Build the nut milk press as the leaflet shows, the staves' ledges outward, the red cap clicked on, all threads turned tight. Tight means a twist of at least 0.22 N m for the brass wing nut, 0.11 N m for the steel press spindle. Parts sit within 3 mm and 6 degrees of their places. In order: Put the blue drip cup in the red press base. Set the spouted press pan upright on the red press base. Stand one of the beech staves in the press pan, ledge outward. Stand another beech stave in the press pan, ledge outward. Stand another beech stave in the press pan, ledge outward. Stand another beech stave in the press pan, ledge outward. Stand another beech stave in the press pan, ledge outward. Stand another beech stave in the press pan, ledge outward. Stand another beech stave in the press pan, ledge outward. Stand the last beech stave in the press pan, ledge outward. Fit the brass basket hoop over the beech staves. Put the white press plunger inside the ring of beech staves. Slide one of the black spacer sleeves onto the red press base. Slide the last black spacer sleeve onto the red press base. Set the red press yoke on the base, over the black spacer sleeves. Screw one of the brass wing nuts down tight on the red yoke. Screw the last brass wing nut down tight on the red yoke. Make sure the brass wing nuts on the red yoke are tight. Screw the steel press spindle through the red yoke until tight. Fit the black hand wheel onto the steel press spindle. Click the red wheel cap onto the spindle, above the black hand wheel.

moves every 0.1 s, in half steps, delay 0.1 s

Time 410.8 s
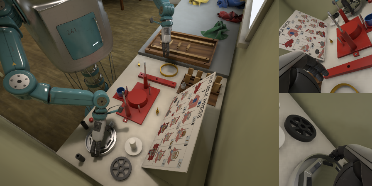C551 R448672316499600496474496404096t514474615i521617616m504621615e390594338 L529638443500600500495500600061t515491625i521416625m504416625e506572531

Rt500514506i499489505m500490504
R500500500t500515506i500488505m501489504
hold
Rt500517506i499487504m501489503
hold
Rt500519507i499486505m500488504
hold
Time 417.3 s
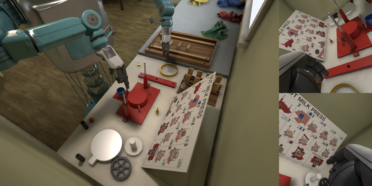C551 R474606355499600493564495424072t515490624i516605624m505550597e400552332 L529638443500600500495500600061t515491625i521416625m504416625e506572531

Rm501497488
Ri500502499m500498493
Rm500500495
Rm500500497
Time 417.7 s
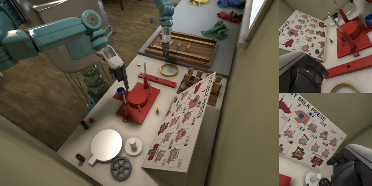C551 R474606355499600493564495424070t515488623i515603625m506543576e400552332 L529638443500600500495500600061t515491625i521416625m504416625e506572531

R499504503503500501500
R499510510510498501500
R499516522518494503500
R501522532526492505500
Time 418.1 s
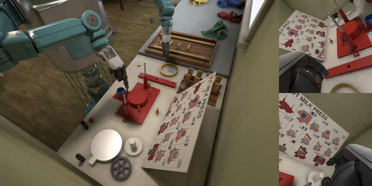C551 R473608358498600500566501425070t515488623i516601625m506544575e400554332 L529638443500600500495500600061t515491625i521416625m504416625e506572531

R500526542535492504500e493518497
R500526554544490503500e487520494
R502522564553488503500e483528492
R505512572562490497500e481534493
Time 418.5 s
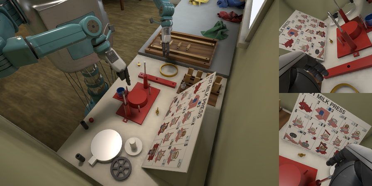C551 R473613368494597525570522432070t515488623i516601625m506544575e398557331 L529638443500600500495500600061t515491625i521416625m504416625e506572531

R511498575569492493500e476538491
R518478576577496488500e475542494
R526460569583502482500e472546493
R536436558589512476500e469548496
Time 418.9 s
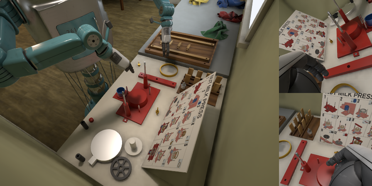C551 R476610386497571570575548454070t515488623i516601625m506544575e394565330 L530638443500600500495500600061t515491625i521416625m504416625e506572531

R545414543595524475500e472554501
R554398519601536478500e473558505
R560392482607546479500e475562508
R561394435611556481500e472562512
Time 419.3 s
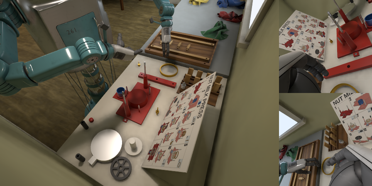C551 R488589394523508597578558477070t515488623i516601625m506544575e389575330 L529638443500600500495500600061t515491625i521416625m504416625e506572531

R557410387616564490500e470564516
R551434358631566504500
R541464360651556517500
R527494376664542519500
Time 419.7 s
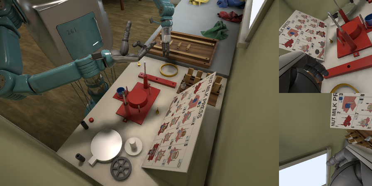C551 R501569368559436549573568500070t515488623i516601625m506544575e383588333 L529638443500600500495500600061t515491625i521416625m504416625e506572531

R515526390666532518500
R503560397665526513500e500562547
R488586392662530508500e495556545
R464602372657544504500e486548539
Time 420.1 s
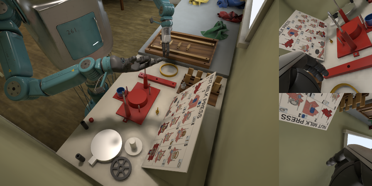C551 R503577340568446451573540556070t515488623i516601625m506544575e383602342 L529638443500600500495500600061t515491625i521416625m504416625e506572531

R434608358645556503500e479534527
R410608361629562500500e473524517
R397606385617562499500e471518511
R394602415607560498500e473516510
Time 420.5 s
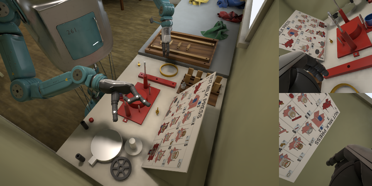C551 R487603310537525410593487535070t515488623i516601625m506544575e378610348 L529638443500600500495500600061t515491625i521416625m504416625e506572531

R395594444597558497500e476514510
R403586468586554499500e477512509
R410574487576550498500e479510508
R419562498567546499500e481508507
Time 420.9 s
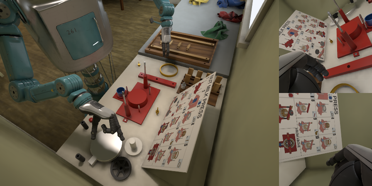C551 R464625301506579440596479482070t515488623i516601625m506544575e372613350 L529638443500600500495500600061t515491625i521416625m504416625e506572531

R430548505557540500500e483506506
R442538510548534501500e487504506
R452528510539526502500e489504505
R464520510529520501500e492504502
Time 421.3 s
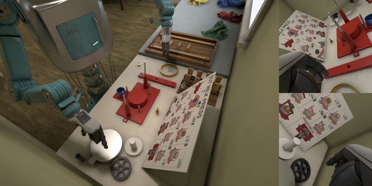C551 R449636304494597476586493450070t515488623i516601625m506544575e368615352 L529638443500600500495500600061t515491625i521416625m504416625e506572531

R475512508518514503500e494502501
R487506506510508501500
hold
R500502500
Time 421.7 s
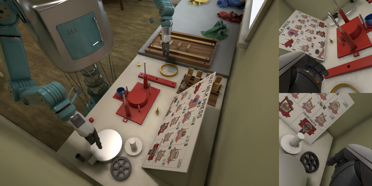C551 R445638306492599489581500442070t515488623i516601625m506544575e367615352 L529638443500600500495500600061t515491625i521416625m504416625e506572531

hold
hold
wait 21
R499504498t500508501i500498500
R499508494498500501500t500514501i500492500
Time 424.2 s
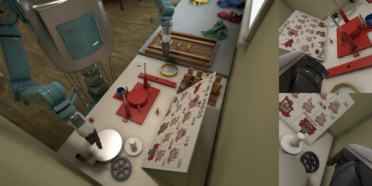C551 R445638306492599489582500442069t515488623i516601625m506544575e367615352 L529638443500600500495500600061t515491625i521416625m504416625e506572531

R496516490t500516501i500490500
R496522486498500504500t500513500
R494528483498500504500t500513500i500492499
R492532479497500502500t500514500i500489500
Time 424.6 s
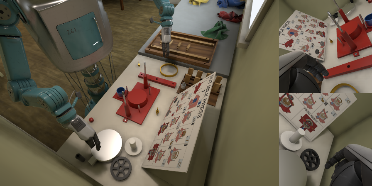C551 R444642303490599487582500442046t515506624i516590626m506544575e366615352 L529638443500600500495500600061t515491625i521416625m504416625e506572531

R492534479495500503500t500506500i500488500
R494534478495500503500t500503500i500495500
R495534480497500502500t500502500i500495500
R494534483497500502500
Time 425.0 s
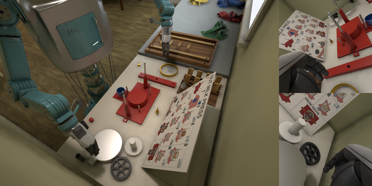C551 R442649298488598484582500442031t515515624i516579626m506544575e366616353 L529638443500600500495500600061t515491625i521416625m504416625e506572531

R493534485t500503500
R493532488t500507499i500492499m500500499
R494530490t500501500i499499500
R495530491
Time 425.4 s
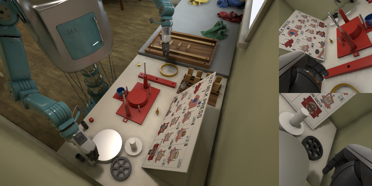C551 R441656295488598483582500442023t515520624i516573625m506544574e365616353 L529638443500600500495500600061t515491625i521416625m504416625e506572531

R494528494
R495524496t500499500m500500501
R498516497
R499510498
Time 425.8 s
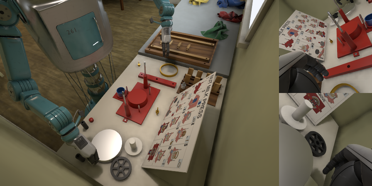C551 R440662294488598483582500442026t515518624i515575626m506544574e365617354 L529638443500600500495500600061t515491625i521416625m504416625e506572531

hold
hold
R500500500
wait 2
R500506500
R500512500500498500500
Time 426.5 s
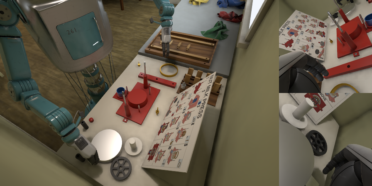C551 R440663294488598483582500442026t515518624i515575626m506544575e365617354 L529638443500600500495500600061t515491625i521416625m504416625e506572531

R500520500
R500528500500498500500
R498530501500498500500
R498526501
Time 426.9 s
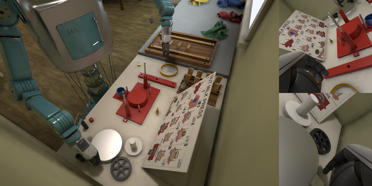C551 R440668294488598483582500443026t515518624i515575626m506544575e365617355 L529638443500600500495500600061t515491625i521416625m504416625e506572531

R500518500500498500500
R500510500
hold
hold
